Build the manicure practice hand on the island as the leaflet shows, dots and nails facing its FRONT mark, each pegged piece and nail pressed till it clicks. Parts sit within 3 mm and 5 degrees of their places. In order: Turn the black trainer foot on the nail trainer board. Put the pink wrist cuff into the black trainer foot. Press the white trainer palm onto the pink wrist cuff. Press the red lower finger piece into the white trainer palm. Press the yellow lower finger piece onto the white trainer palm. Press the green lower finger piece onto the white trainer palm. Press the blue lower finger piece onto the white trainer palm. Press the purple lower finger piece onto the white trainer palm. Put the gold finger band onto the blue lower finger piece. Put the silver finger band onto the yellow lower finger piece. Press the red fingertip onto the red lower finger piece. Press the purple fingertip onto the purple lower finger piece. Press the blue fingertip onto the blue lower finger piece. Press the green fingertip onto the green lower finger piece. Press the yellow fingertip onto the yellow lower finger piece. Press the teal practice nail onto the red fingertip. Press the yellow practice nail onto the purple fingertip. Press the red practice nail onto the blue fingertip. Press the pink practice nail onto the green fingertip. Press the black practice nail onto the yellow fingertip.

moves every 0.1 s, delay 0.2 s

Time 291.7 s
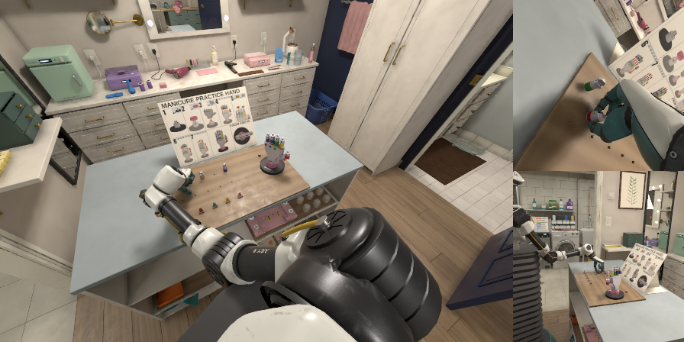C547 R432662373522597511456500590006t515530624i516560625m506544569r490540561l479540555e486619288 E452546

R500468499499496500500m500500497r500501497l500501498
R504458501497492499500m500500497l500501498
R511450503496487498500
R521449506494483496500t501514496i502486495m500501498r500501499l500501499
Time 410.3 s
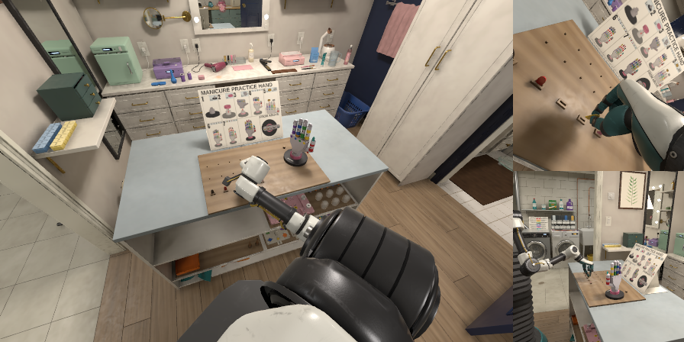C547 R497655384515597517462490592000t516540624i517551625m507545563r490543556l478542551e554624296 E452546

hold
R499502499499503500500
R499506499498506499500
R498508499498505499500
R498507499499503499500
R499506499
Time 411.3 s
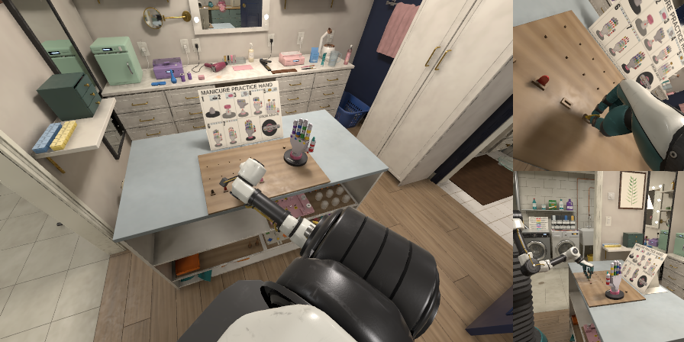C547 R496659384517598514468492594000t516540624i517552625m507545563r490543556l478542551e549626295 E452546

hold
hold
R499499499502502499500
R499497499504503497500
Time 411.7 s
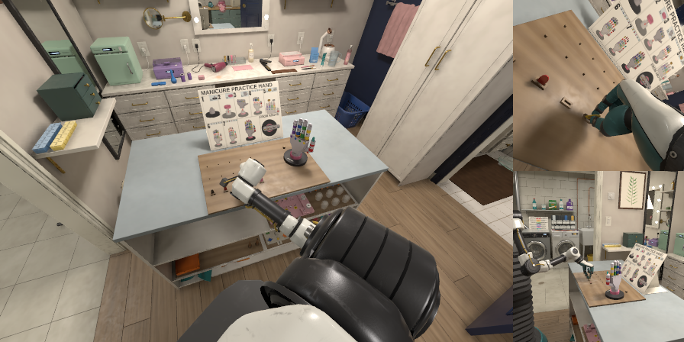C547 R496659384517598514468492594000t515540624i517552625m507545563r490543556l478542551e549626295 E452546

R500496499506504495500
R501496499506503495500
R500497499504502497500t501510497i501489496
hold
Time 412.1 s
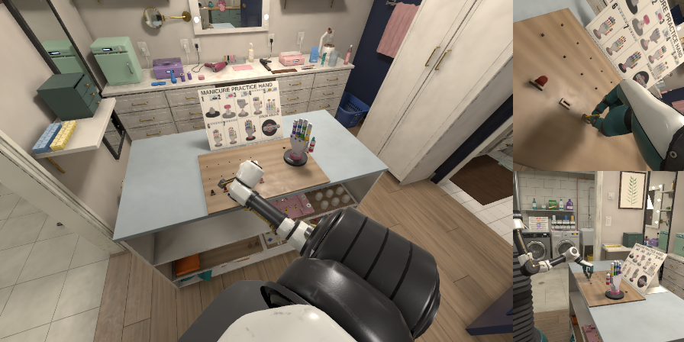C547 R497658384522596518471488595000t515540624i517551625m507545563r490543556l478542551e545628292 E452546

R500498499
hold
hold
R499499499
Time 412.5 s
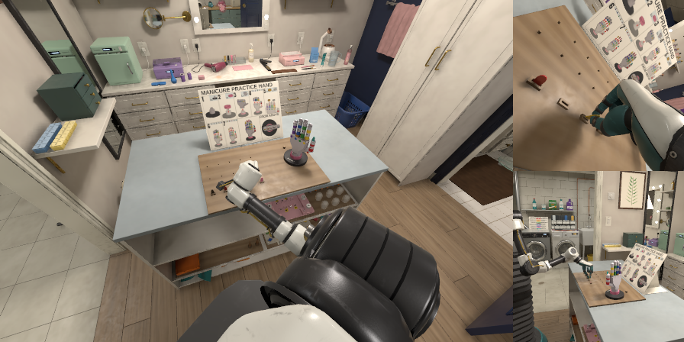C547 R497658384523595520472487595000t516540624i517552626m507545563r490543556l478542551e545628292 E452546

R499500499
R499501499
R499502499
hold
R500501499
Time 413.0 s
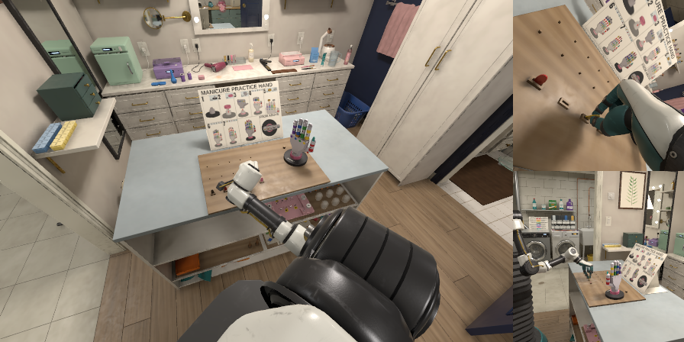C547 R497658384523595520472487595000t516540624i517552626m507545563r490543556l478542551e545628291 E452546

hold
hold
R500499499
R499498499
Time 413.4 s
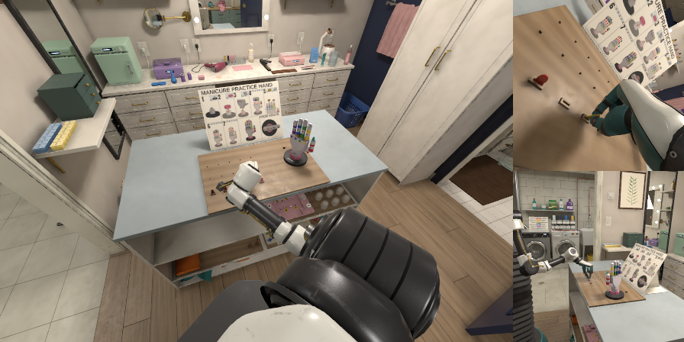C547 R497659384523595521472486595000t516540624i517552626m507545563r490543556l478542551e545629292 E452546

R499498498
R498498498
R499500498
R499501499
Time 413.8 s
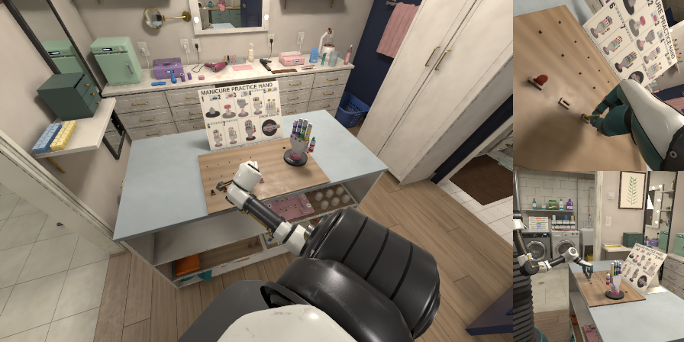C547 R497658384523595520472487595000t516540624i517552626m507545563r490543556l478542551e545629291 E452546

hold
hold
hold
R499500499
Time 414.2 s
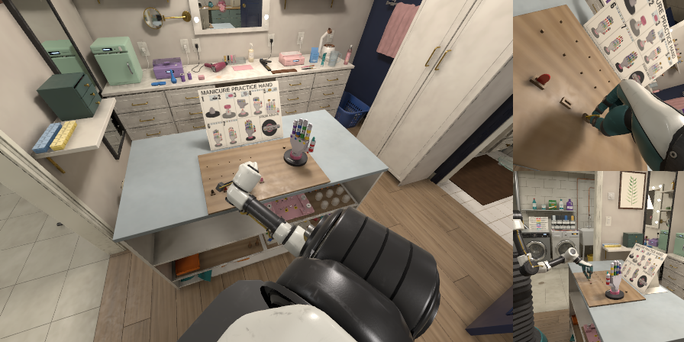C547 R496659383524595520472487595000t516540624i517552626m507545563r490543556l478542551e544629291 E452546

R499501499
R500502499
R500501499
hold
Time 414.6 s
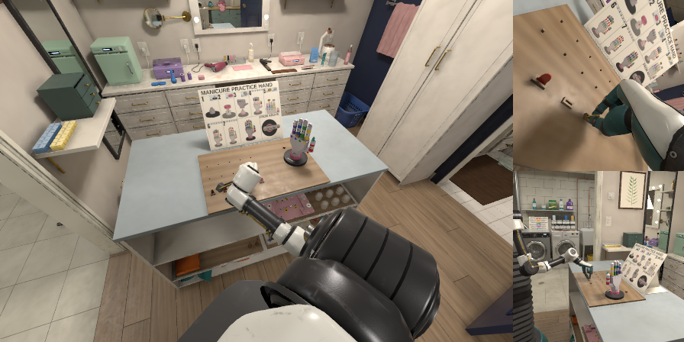C547 R496660383524595520472487595000t516540624i517552626m507545563r490543556l478542551e544629291 E452546

R499500499
hold
hold
hold
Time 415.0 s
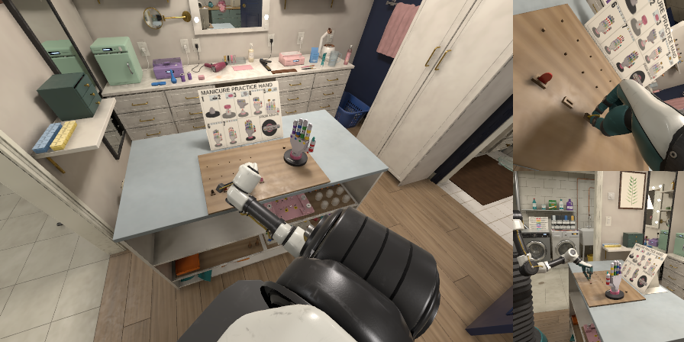C547 R496660383523595520472486595000t515540624i517552626m507545563r490543556l478542551e544629290 E452546

Rt501505498i501495498
Rt500499500i500499500
Rt500498500i500502500
Rt500496500i500504500
Rt500492500i499509499m500499503r500499502l500499501
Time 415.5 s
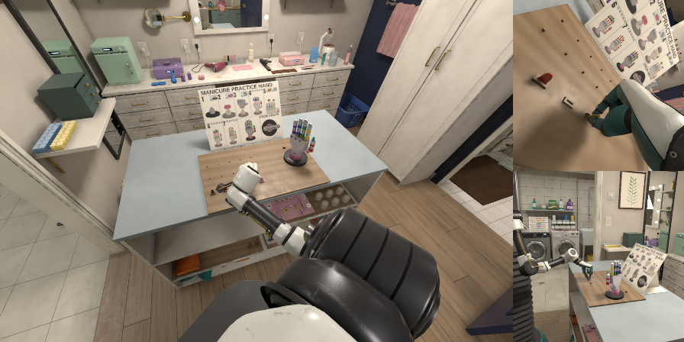C547 R496660383523595520472486595000t515539624i516553626m507545563r490543556l478542551e544629291 E452546

Rt500492500i498512499m500500506r500500504l500500503
Rt500497500i499508498m500500506r500499503l500499504
Ri500503500m500500507r500498506l501497504
Rt500502500r500498505l501498504
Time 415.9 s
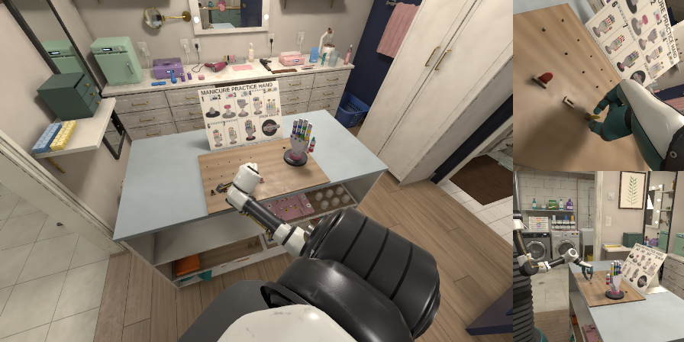C547 R496661383523595520472487595007t515530624i515562625m507544568r490542559l478541554e544629290 E452546

Rm500499504r500499505l501499504
R500496499r500500502
R500492499500501502500r500500502
R501489500500501505500
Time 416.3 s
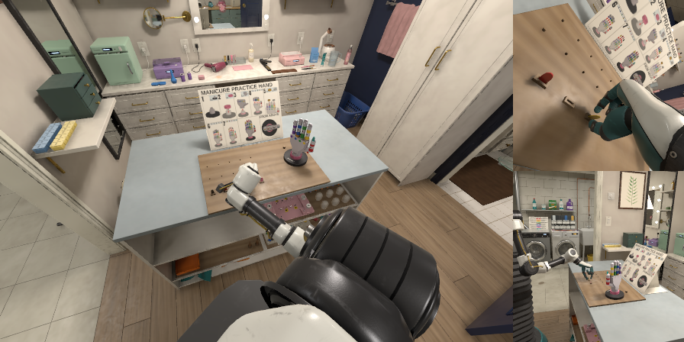C547 R496661383523595520472487595005t515532624i516562625m507543573r490540565l479539558e544629290 E452546

R501487500499502509500
R501490499499502508500
R500493499500501505500
hold
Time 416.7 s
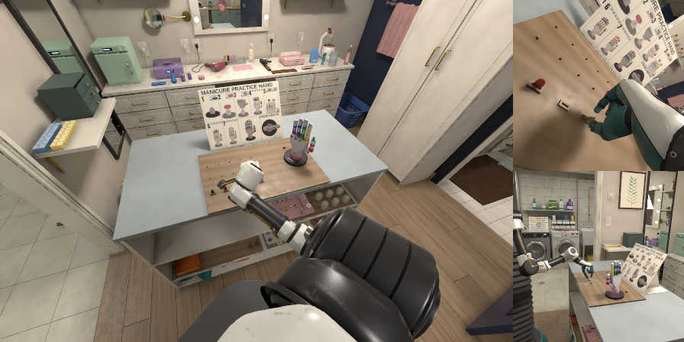C547 R496657383515597519476485596005t515532624i516562625m507543574r490540566l479539559e549627292 E452546

hold
hold
hold
R501502499503501502500
R501504497506501503500
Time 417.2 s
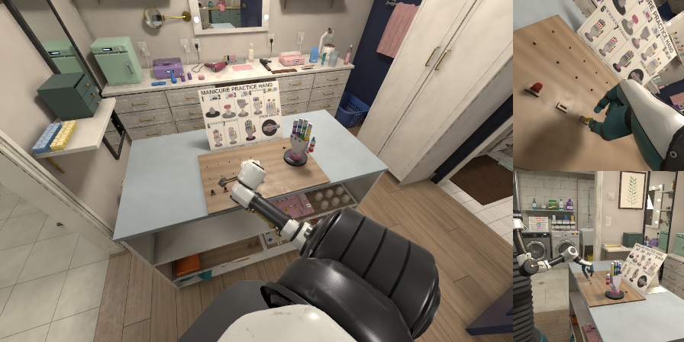C547 R496656383514597519476484596005t515532624i516562625m507543574r490540566l479539559e550627293 E452546

R501504497505500502500
hold
hold
Rt500505500i500495500
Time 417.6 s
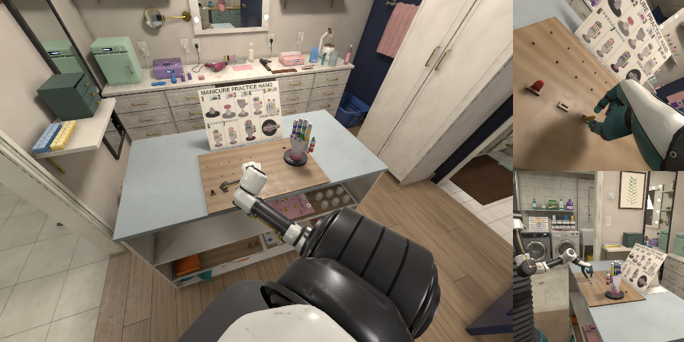C547 R497658383511596524477479595005t515532624i516562625m507543574r490540566l479539559e551627290 E452546

R499499499
Rt500505500i500495500
Rt500505500i501495500
Rt500504500i501495500
Rt500505500i501495500
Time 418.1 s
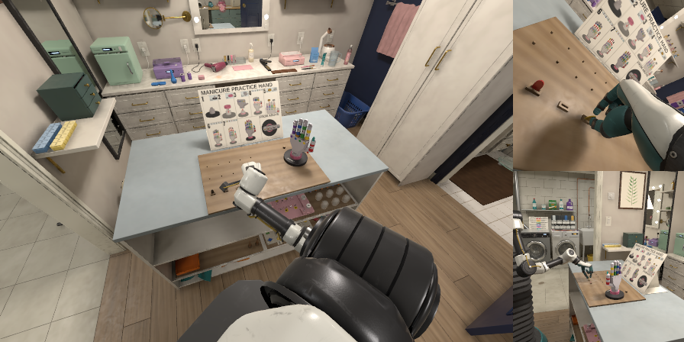C547 R497658383511596525477479595000t515537624i516557626m507543574r490540566l479539559e552627290 E452546

Rt500502499i500497499
Rt501506497i501493497m500500499r500500499l500500499
Rt501510496i502489495m500500497r500500497l501500497
Rt501511496
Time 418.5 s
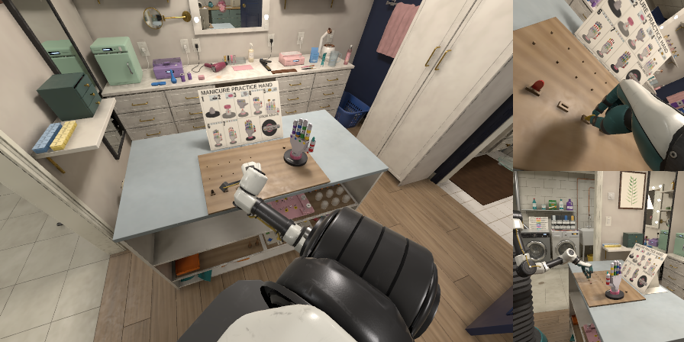C547 R497658383511596525477478595000t515540625i516554626m507543574r490540566l479539559e552627290 E452546

Rm500500497r500500497l501501497
Rm500500497r500500497l501501497
R500497499m500500497
R500492499m500500497r500500497l500500498
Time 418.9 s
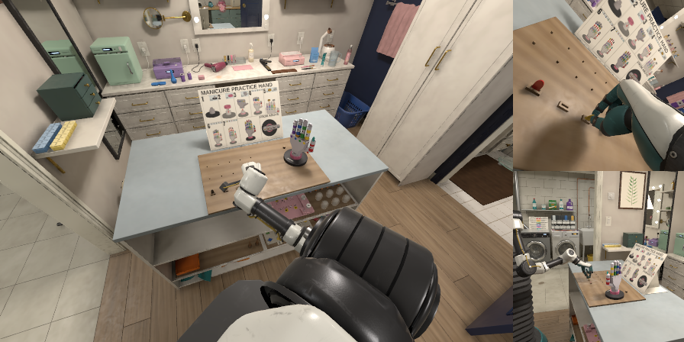C547 R497658383511596525477479595000t515541624i517553625m507543571r490540563l479539556e552627290 E452546

R500484500
R501472502500504500500m500500497r500501497l500500498
R504461506500508500500
R513454514500512500500
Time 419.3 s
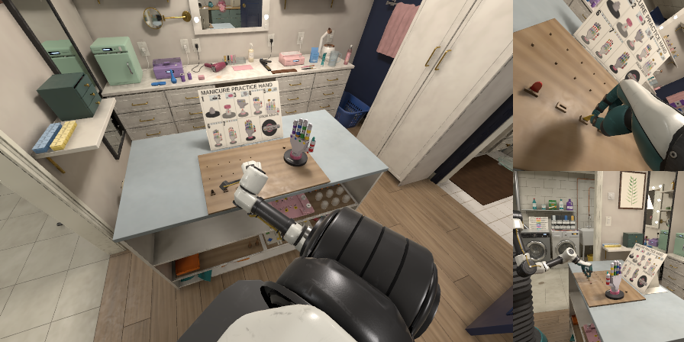C547 R497654383511596525477479595000t515541624i517553625m507543567r490540559l479540553e553626292 E452546

R521453522499514500500m500501498r500501498l500501499
R527453528499517500500
R529455531499519500500
R531456532499519500500m500501499r499502499l500501499
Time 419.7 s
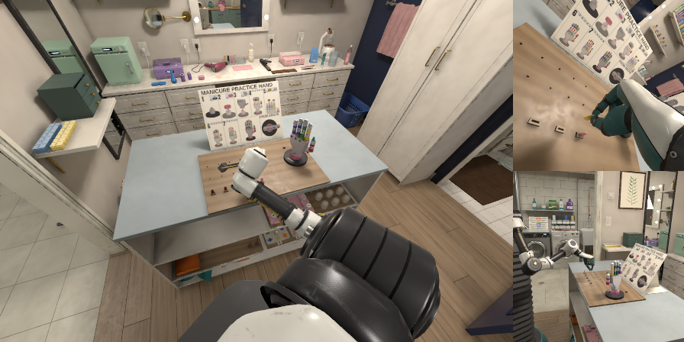C547 R502640388514596522490479597000t515541624i517553625m507544565r490541557l479540552e554621301 E452546

R531458533499518500500
R533459534499517499500
R534462536499516499500
R535464537499517500500
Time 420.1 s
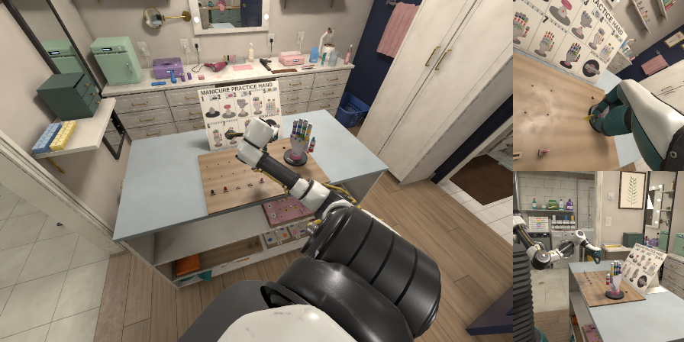C547 R514623400518597517515480597000t515541624i517553625m507545563r490543556l478542551e556609316 E452546

R536467537499519500500
R536469537499522500500
R535473537499522499500
R532480533499520499500
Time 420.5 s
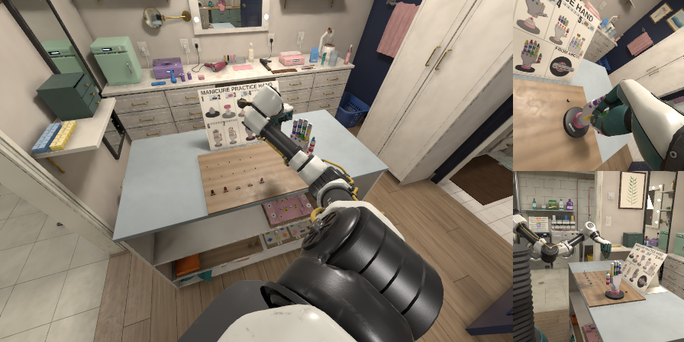C547 R530608417521597509541483590000t515541624i517553625m507545563r489543556l478542550e547597330 E452546

R527489528499518499500
R523495523500516499500
R515504516500513498500
R508511507501509498500t502511496
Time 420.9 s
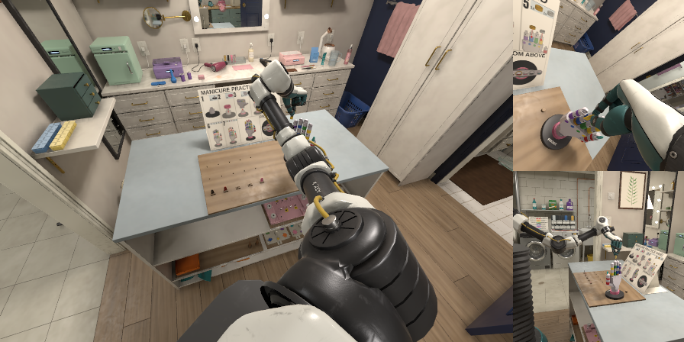C547 R542602428522597501562485577000t515541624i517553625m507545563r489543556l478542550e535589336 E452546

R501510501
R500504499501501499500
hold
hold
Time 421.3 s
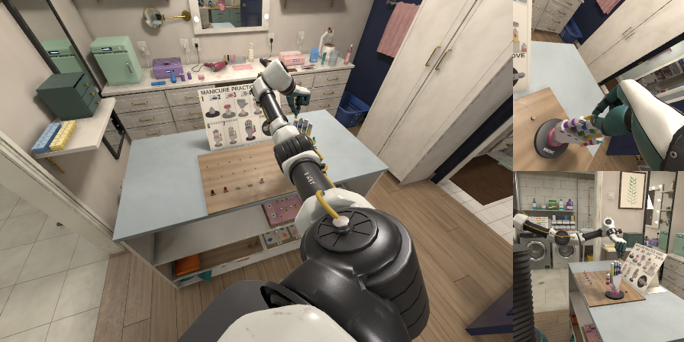C547 R546605433523597498572485568000t516541624i517553625m507545563r489543556l478542550e527583339 E452546

hold
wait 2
R501497497
R501497496
hold
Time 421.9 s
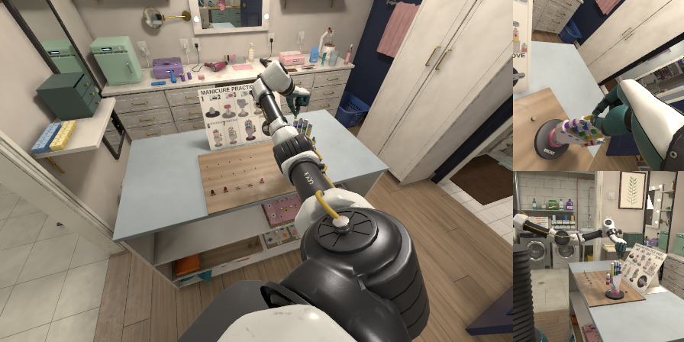C547 R546605433524597498571484568000t516541624i517553625m507545563r489543556l478542550e527584339 E452546

hold
R500498498
hold
R500500497500501501500
R500502495500503502500
R500505495500504502500
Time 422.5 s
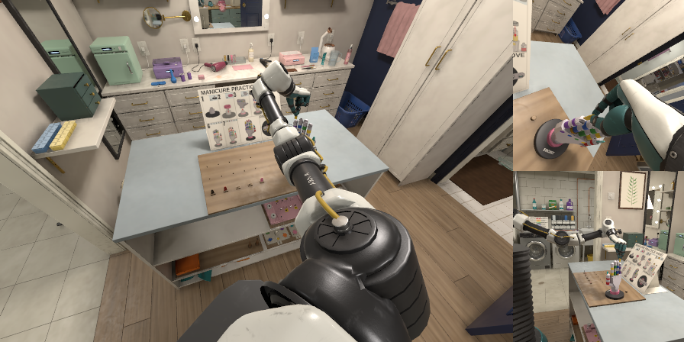C547 R546605433524597498571484568000t516541624i517553625m507545563r489543556l478542550e527584339 E452546

R500507496
R500506497
hold
R500499498
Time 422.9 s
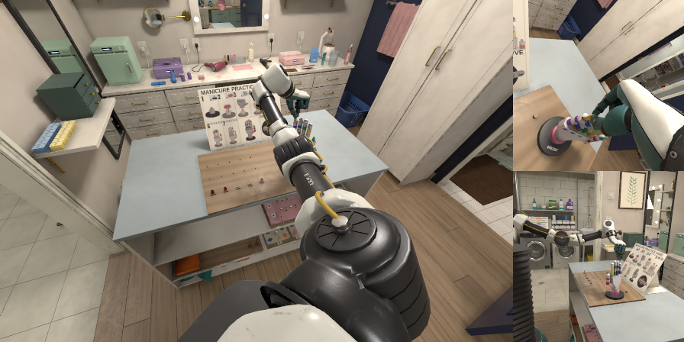C547 R546608432521598497574486565000t516541624i517553625m507545563r489543556l478542550e527584339 E452546

hold
hold
hold
R500501498
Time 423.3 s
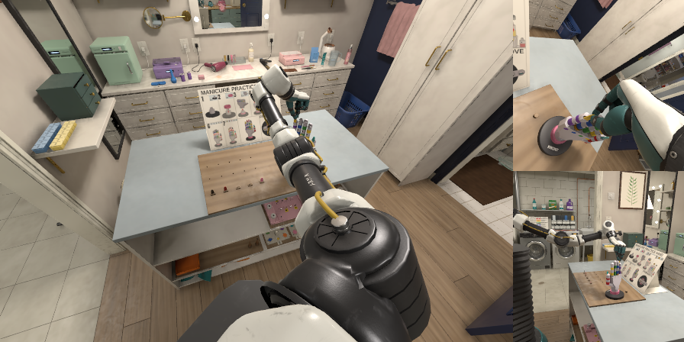C547 R546609432521598497574486565000t516541624i517553625m507545563r489543556l478542550e527585339 E452546

R500503498
hold
Rt503510497
R500501498
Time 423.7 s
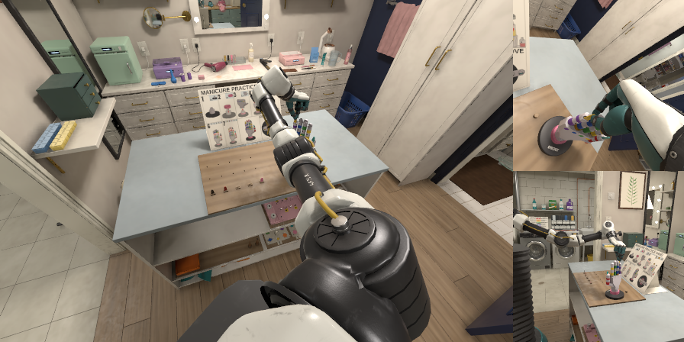C547 R546609432522598497574486565000t515541624i517553625m507545563r489543556l478542550e527585339 E452546

hold
hold
R500504498
R500506499
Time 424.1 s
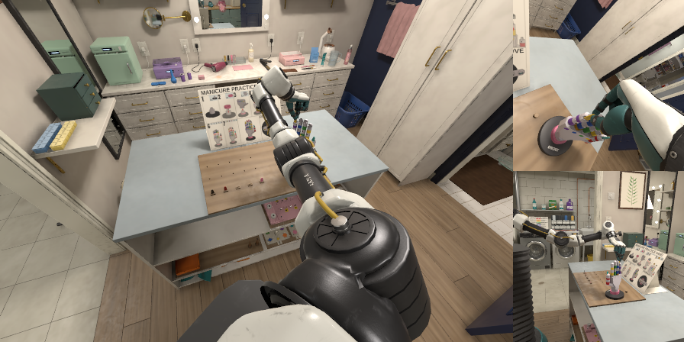C547 R546609432522598497574486565000t516542624i517553625m507545563r489543556l478542550e527585339 E452546

hold
R498504498
R498504497
hold
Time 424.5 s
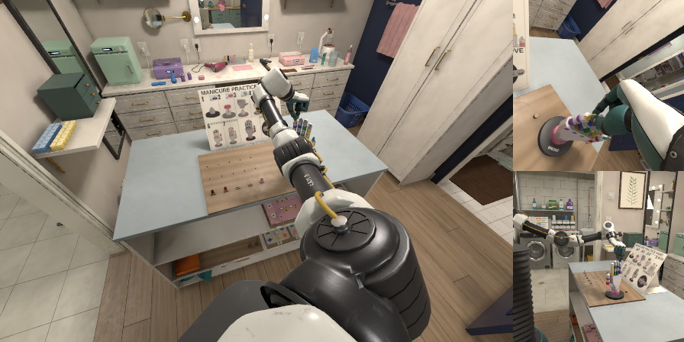C547 R546610432522598497574485565000t516542624i517554625m507545563r489543556l478542550e527585339 E452546

R499503497
R500503497
R501503497
R501503498
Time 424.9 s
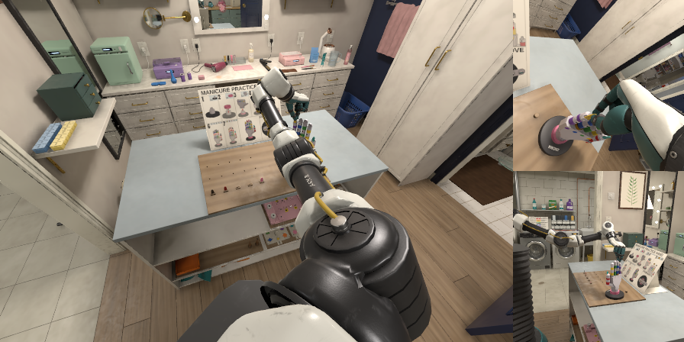C547 R546610432522598497574485565000t516542624i517554625m507545563r489543556l478542550e528586339 E452546

R501502499
R500501499
R499501499
hold
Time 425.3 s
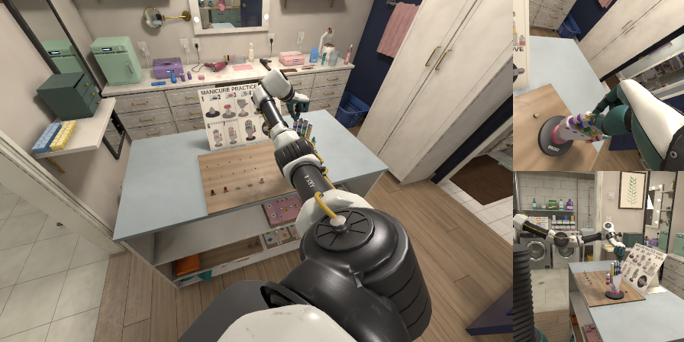C547 R546611432522598497574485565000t516542624i517554625m507545563r489543556l478542550e528586338 E452546

hold
hold
hold
R499498497
R499496497
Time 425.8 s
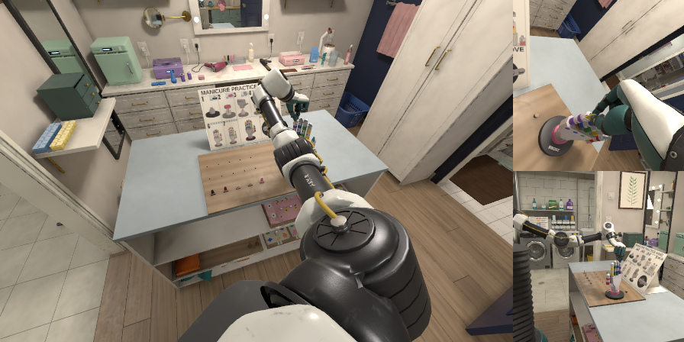C547 R546611432522598497574486565000t516542624i517554625m507545563r489543556l478542550e528586339 E452546

R499496498
hold
hold
hold
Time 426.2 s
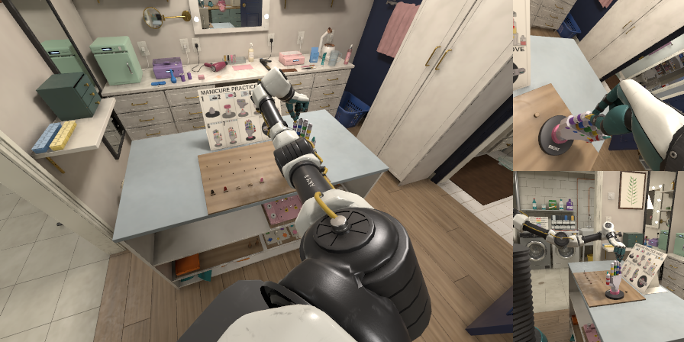C547 R546610432521598497574486565000t516542624i517554625m507545563r489543556l478542550e527586338 E452546

hold
R500501498
R500503497
R500503497
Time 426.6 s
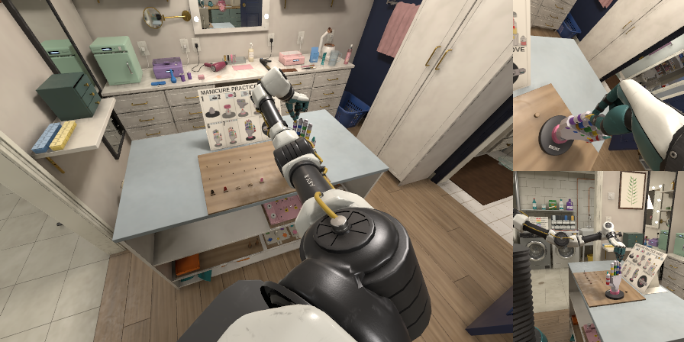C547 R546610432521598497574486565000t516542624i517554625m507545563r489543556l478542550e527586338 E452546

R501503497
hold
R500502498
R499500498
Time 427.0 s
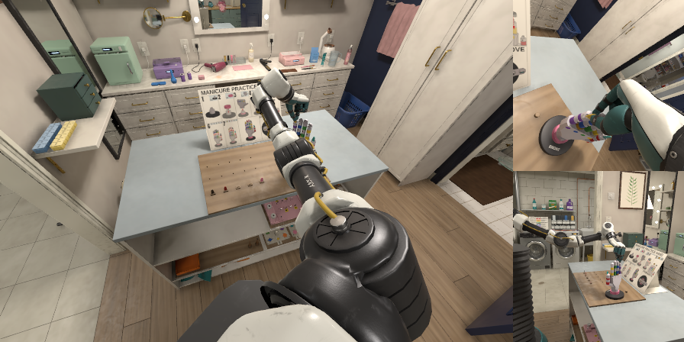C547 R546611432522598497574485565000t516542624i517554625m507545563r489543556l478542550e528586339 E452546

R499498498
hold
R500498498
hold
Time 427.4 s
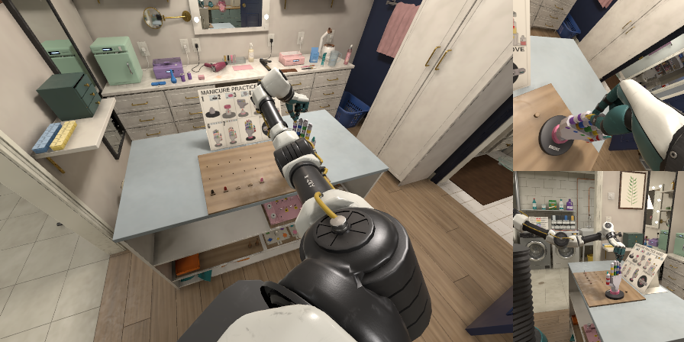C547 R546611432521598497574486565000t516542624i517554625m507545563r489543556l478542550e528586338 E452546

hold
R500500498
R501501498
R502501498
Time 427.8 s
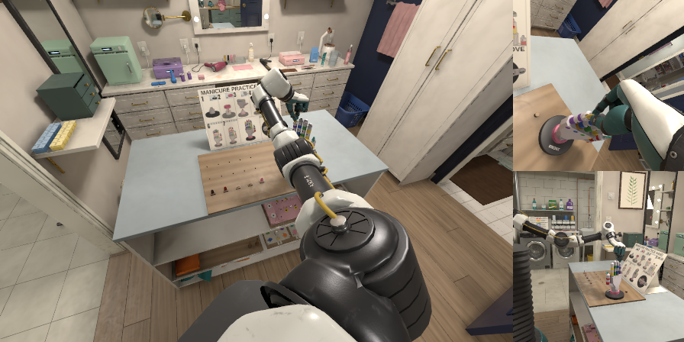C547 R546611432521598497574486565000t516542624i517554625m507545563r489543556l478542550e528586338 E452546

R502501499
hold
R501500499
R500499498
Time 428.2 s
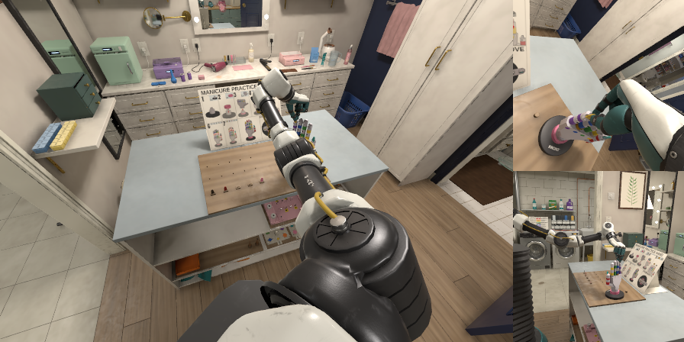C547 R546611432522598497574486565000t516542624i517553625m507545563r489543556l478542550e528586339 E452546

R500498498
hold
hold
hold
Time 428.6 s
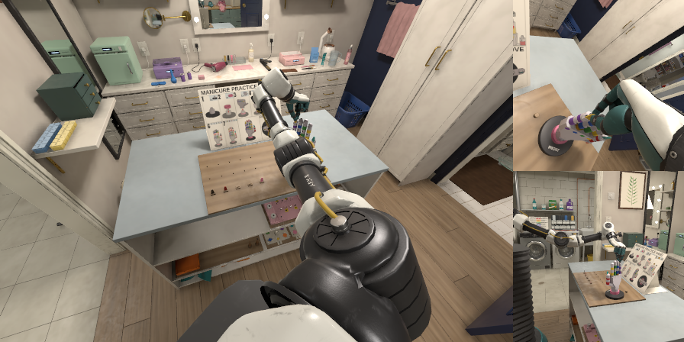C547 R546611432521598497574486565000t516542624i517553625m507545563r489543556l478542550e528586339 E452546

R499498497t501504498i500494498
R498497497t499500500i500499500
R499492498501499500500t500498500i500502500
R500486497501498500500t500496500i500504500
R491483490500492499500t501493500i500507500m500500502r500499502l500499501
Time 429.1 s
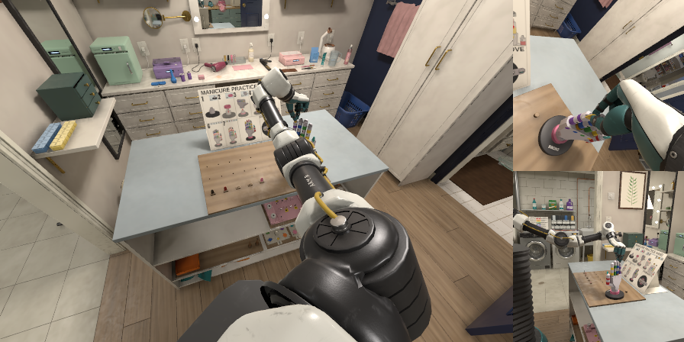C547 R546610432521598497574486565000t515540624i516554626m507545563r489543556l478542550e528586338 E452546

R478485480500487499500t500493500i499506500m500501504r501496504l501498505
R466495471500484499500m500499504r500499505l500499504
R460504466500484499500t499498500m499498507r500499503l501498504
R456512464499483499500r500501504l501499504
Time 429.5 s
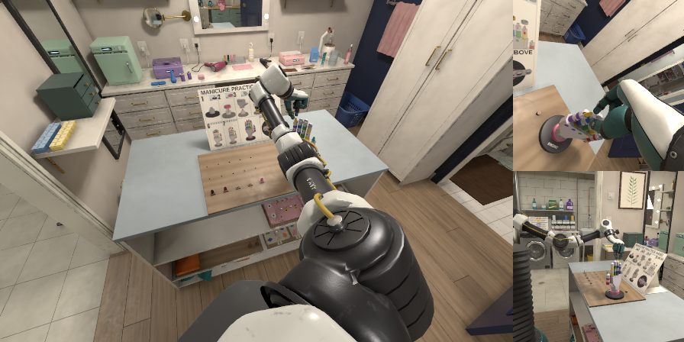C547 R540606427523597500566485574005t516533624i516561625m507545566r490541559l478540553e534593335 E452546

R456515464499482499500m500501504l501499504
R457517465499482499500m500500502r500501503l500501503
R457519465499483500500m500500502r500500502l500500502
R457520466499485500500
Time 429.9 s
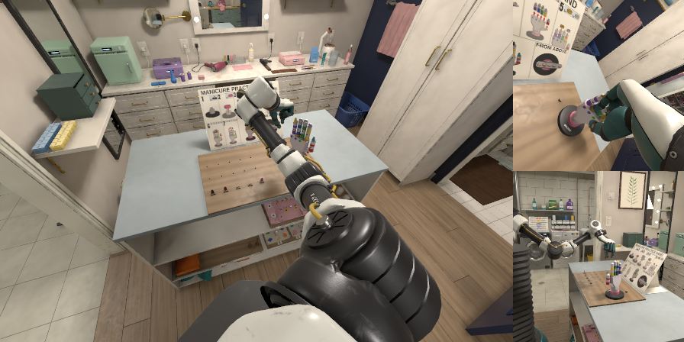C547 R526610416524597505549484586005t515532624i516562625m506544572r490541563l479539558e537602329 E452546

R458521466500486500500m500500502r500499501
R458523467500486499500m500500501r500499501
R459524467500487499500
R460525468499486499500
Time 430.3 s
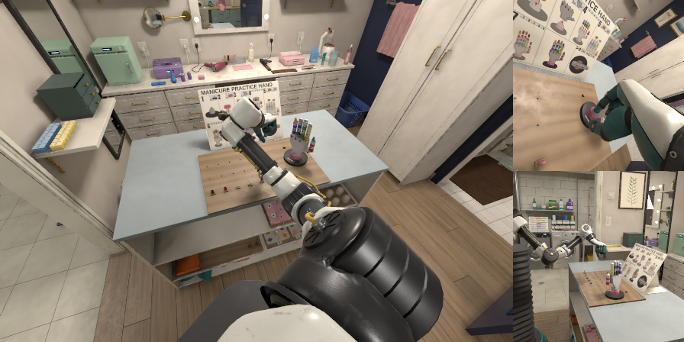C547 R509618403523597510529484594005t515532624i516562625m506543574r490541565l479539560e534613319 E452546

R460526468499485500500
R461528469500484500500
R462529469500484499500
R463530469500485499500
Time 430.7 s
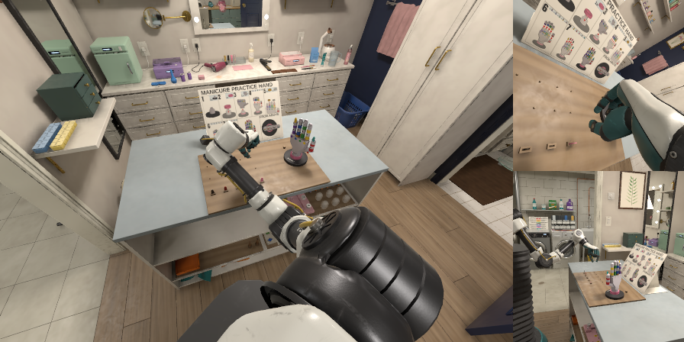C547 R493628391523596514510484598005t515532624i516562625m506543574r490540566l479539560e525623307 E452546

R464530470500486500500
R468533473500487500500
R474533479500488500500
R484528487500491499500
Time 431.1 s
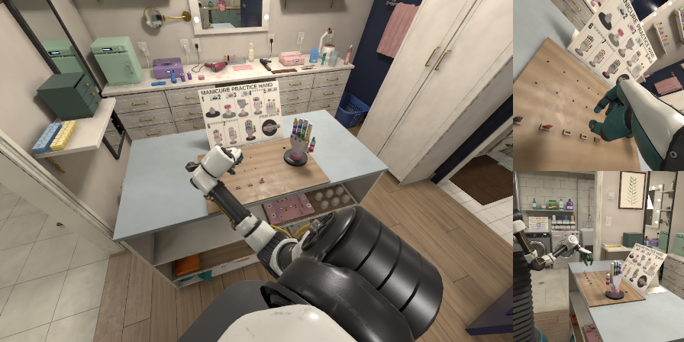C547 R478641380520596518490484598005t515532624i516562625m506543574r490540566l479539560e517630291 E452546

R493520493500494500500
R498510497500497500500
hold
hold
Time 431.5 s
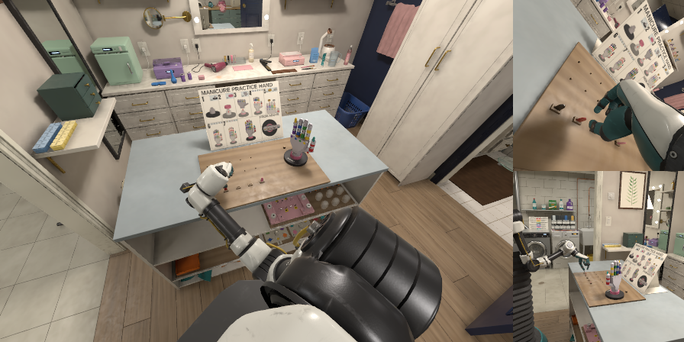C547 R471653374519596520476484596005t515532624i516562625m506543574r490540566l479539560e516632282 E452546

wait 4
R500499500
hold
hold
hold
